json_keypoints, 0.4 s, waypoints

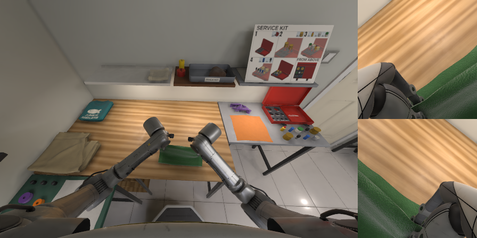R 464 -116 72, -37 5 -93, 93 -3 -37, 1, tips 16 35 136, 26 52 135, 3 53 134, -11 51 131. L 495 88 72, -37 2 -93, -92 15 36, 0, tips 16 -37 135, 26 -53 135, 3 -53 134, -11 -51 131. Base. Head 0 48. Camera 133 0 737, 67 0 -75, 0 -100 0
{"right": {"points": [508.1, -122.0, 183.7, 454.4, -115.7, 76.0, 473.8, -116.3, 68.4], "thumb": [15.9, 35.3, 135.6], "index": [25.9, 51.8, 135.0], "middle": [3.2, 53.0, 134.5], "ring": [-11.2, 50.6, 131.0]}, "left": {"points": [538.6, 85.9, 184.1, 485.5, 89.7, 76.1, 503.9, 86.8, 68.8], "thumb": [16.3, -37.3, 135.1], "index": [26.0, -53.3, 135.5], "middle": [2.9, -53.4, 134.3], "ring": [-11.3, -50.8, 131.4]}, "base": [0.0, 0.0, 0.000], "head": [-0.002, 0.839]}

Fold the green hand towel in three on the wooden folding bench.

{"right": {"points": [523.4, -123.8, 176.2, 465.1, -117.6, 71.0, 483.3, -118.0, 62.8], "thumb": [23.2, 84.7, 109.0], "index": [16.9, 27.6, 121.5], "middle": [5.2, 41.4, 127.5], "ring": [-11.2, 51.6, 131.4]}, "left": {"points": [555.4, 86.6, 177.3, 497.5, 90.9, 71.8, 515.6, 88.1, 63.6], "thumb": [23.3, -84.2, 109.1], "index": [17.1, -27.2, 121.7], "middle": [5.3, -43.2, 128.1], "ring": [-11.3, -51.6, 131.7]}}
